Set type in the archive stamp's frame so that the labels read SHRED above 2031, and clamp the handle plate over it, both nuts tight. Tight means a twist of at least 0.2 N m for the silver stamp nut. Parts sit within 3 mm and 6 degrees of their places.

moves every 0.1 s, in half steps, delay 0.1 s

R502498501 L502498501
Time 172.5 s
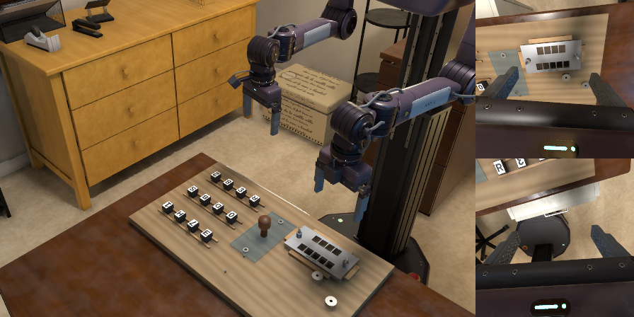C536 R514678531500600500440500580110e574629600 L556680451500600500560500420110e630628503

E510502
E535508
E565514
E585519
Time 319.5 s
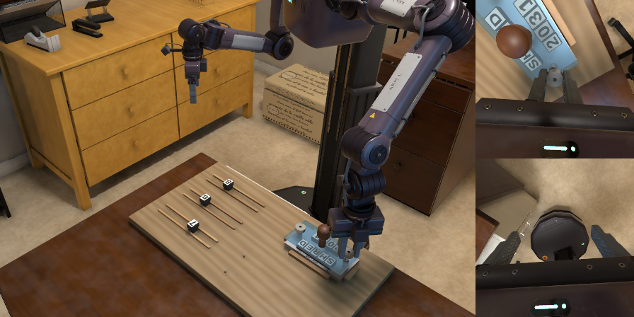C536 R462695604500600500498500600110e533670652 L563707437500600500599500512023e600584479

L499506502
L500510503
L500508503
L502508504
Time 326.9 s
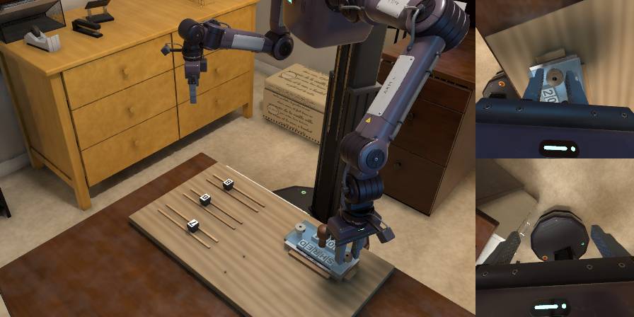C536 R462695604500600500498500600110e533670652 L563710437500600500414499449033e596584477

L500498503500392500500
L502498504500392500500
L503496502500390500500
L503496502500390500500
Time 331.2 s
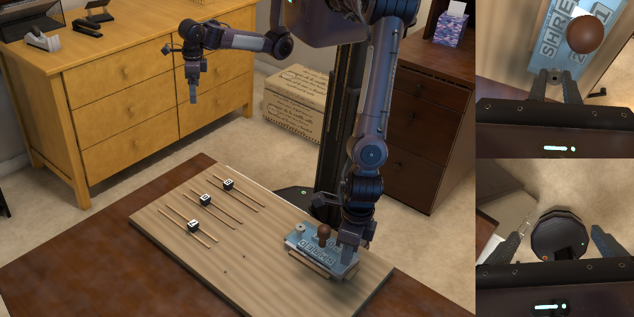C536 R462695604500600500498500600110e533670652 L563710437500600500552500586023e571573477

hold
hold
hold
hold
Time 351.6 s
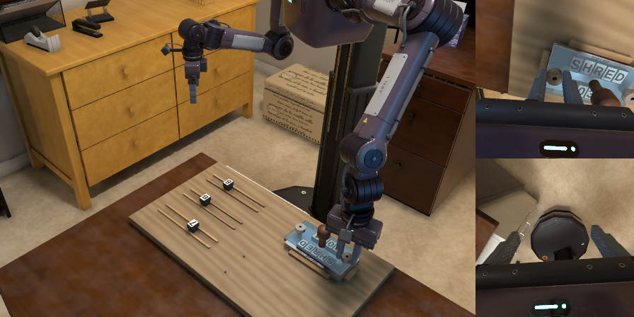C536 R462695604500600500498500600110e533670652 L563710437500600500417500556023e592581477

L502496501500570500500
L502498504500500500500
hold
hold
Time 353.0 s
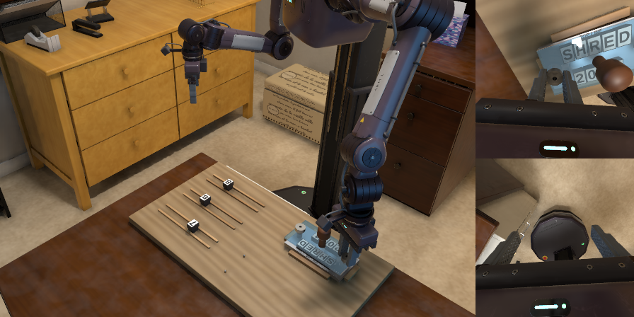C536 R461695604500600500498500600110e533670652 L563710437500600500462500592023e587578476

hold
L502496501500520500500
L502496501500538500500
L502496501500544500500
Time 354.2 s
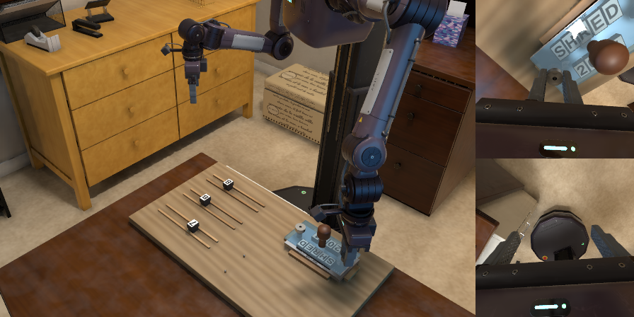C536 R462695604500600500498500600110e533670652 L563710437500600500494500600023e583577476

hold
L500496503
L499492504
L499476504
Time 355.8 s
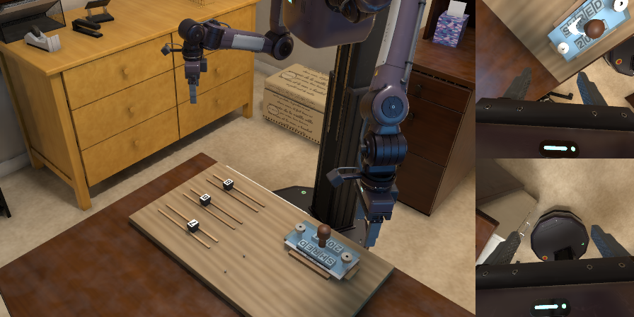C536 R461695604500600500498500600110e533670652 L567683433500600500495500600070e583555485

hold
L502498504
L502500504
hold
L500498503
hold
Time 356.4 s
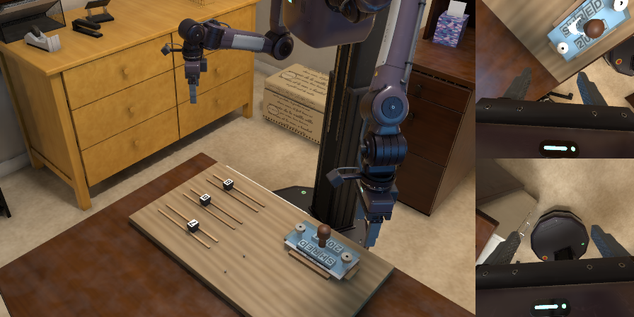C536 R462695604500600500498500600110e533670652 L567683433500600500495500600070e583555485

hold
L499502504500488500497
L498508506500472500492
L497514508500456500500
L495516506500444500486
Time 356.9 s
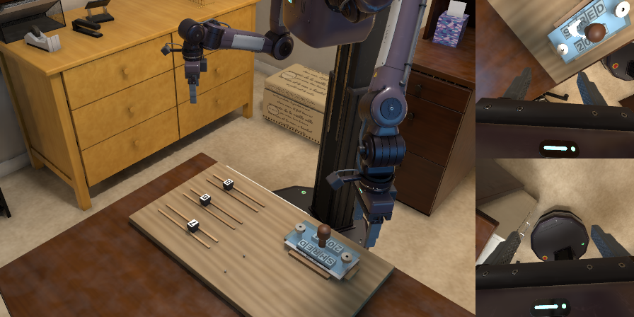C536 R462695604500600500498500600110e533670652 L567684434500600500485500599070e584556485

L495518506498436499500
L493520510498432499494
L494522511500432500500
L494520508499432502494
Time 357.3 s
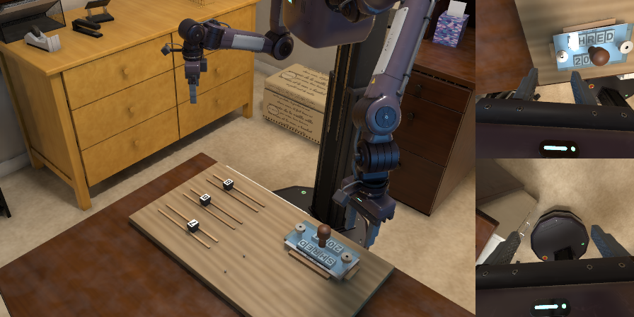C536 R462695604500600500498500600110e533670652 L565689435500600500441500581050e589562483

L494520508499434502500
L494522511500434500495
L496524509500438500500
L495526506500444500497
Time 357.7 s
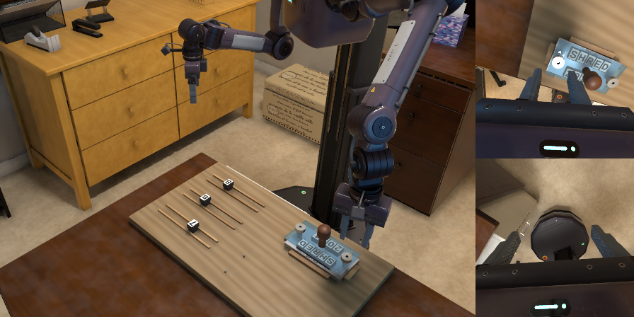C536 R462695604500600500498500600110e533670652 L564694436500600500408500540039e594568481

L497532508500450500500
L497538508498460499500
L499540504498476499500
L502540504500490500500
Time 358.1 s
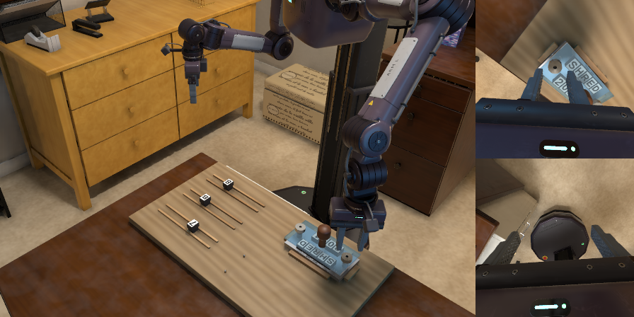C536 R462695604500600500498500600110e533670652 L563702437500600500400500502036e596577479

L500534503
L502526504500500500480
L502512501
L502502501500498500500
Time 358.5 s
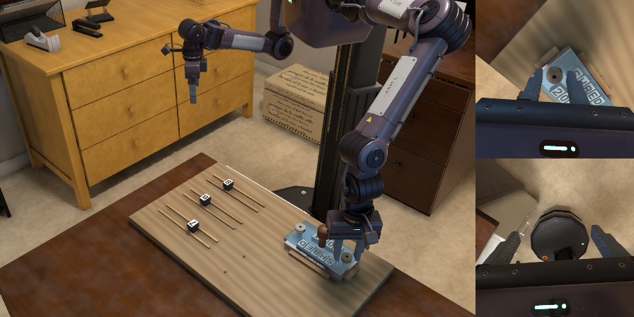C536 R462695604500600500498500600110e533670652 L563710438500600500400500498036e597586478

hold
hold
hold
L501498506499500502492
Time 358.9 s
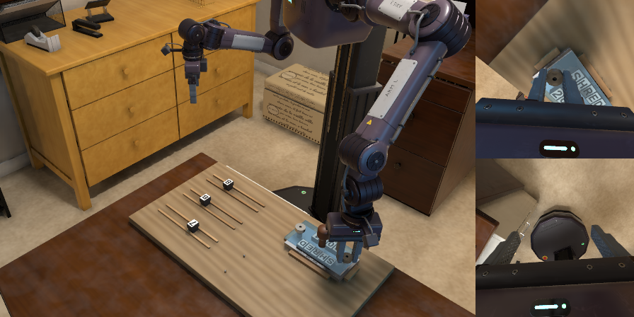C536 R462695604500600500498500600110e533670652 L563710437500600500400500497023e598587478

hold
L501498506500500500500
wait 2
L501498506500532500500
L501498506500562500500
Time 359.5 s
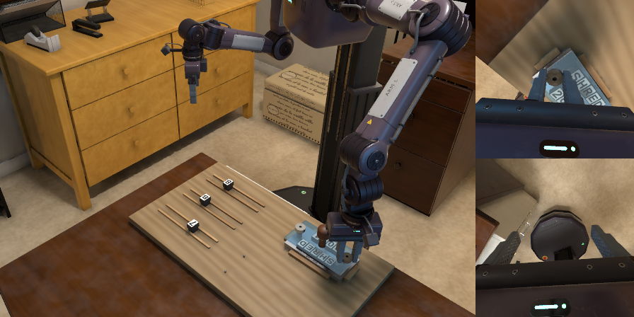C536 R462695604500600500498500600110e533670652 L563710437500600500400500496023e598586478

L501498506500572500500
L501498506500570500500
L501498506500546500500
L500498503500518500500
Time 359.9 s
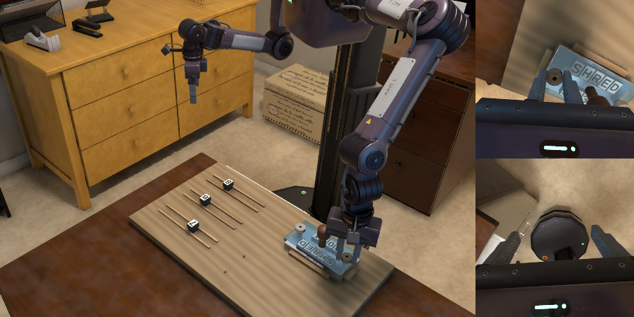C536 R462695604500600500498500600110e533670652 L563710437500600500409500542024e596585477

hold
hold
L499498502500504500512
hold
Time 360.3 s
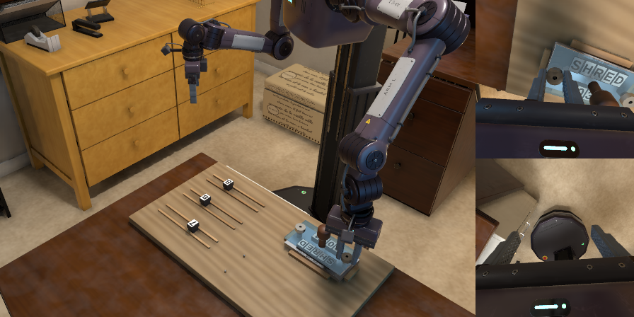C536 R462695604500600500498500600110e533670652 L563710438500600500412500548024e596585477

hold
L499498502499502502500
hold
hold
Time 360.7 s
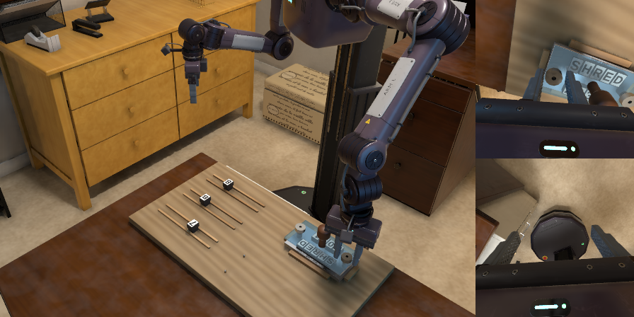C536 R462695604500600500498500600110e533670652 L562711438500600500413500549036e596585477

L503486502
L503466502
L503444502500500500503
L506426502
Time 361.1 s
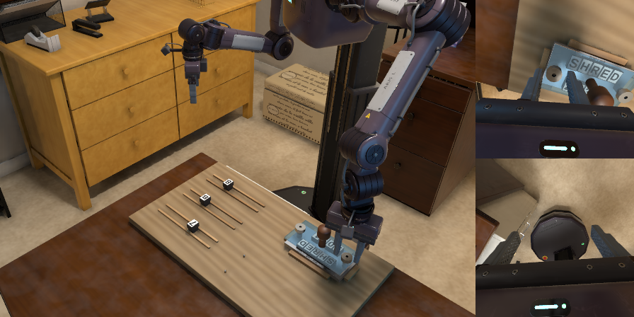C536 R462695604500600500498500600110e533670652 L562706437500600500413500549039e595582478

L509416494500500500517
L516418489e492436521
L520430487500500500516
L520448487
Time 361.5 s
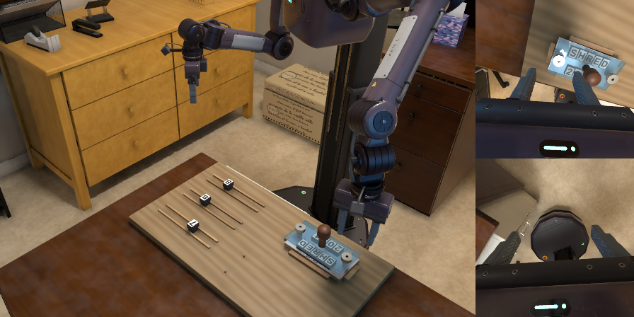C536 R462695605500600500498500600110e533670652 L565688435500600500413500549063e594566482

L514468491
L508486496
hold
hold
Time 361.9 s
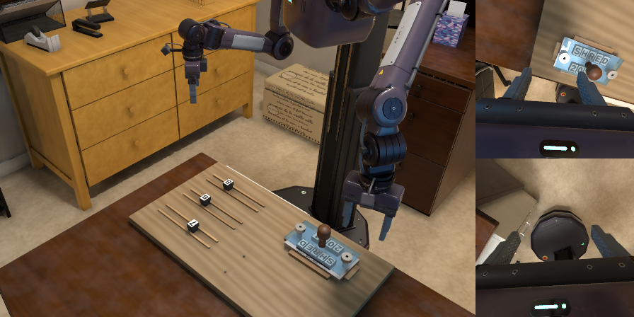C536 R462695604500600500498500600110e533670652 L567683433500600500413500549069e594561485

hold
hold
hold
hold
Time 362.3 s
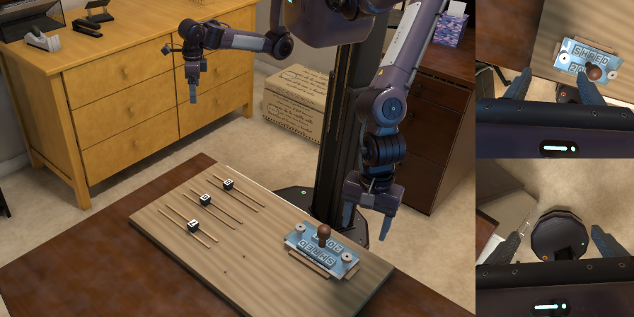C536 R462695604500600500498500600110e533670652 L567683433500600500413500549069e594561485

hold
hold
hold
hold
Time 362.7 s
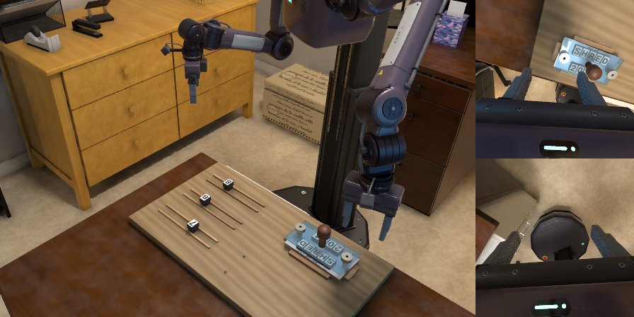C536 R462695604500600500498500600110e533670652 L567683433500600500413500549069e594561484

done
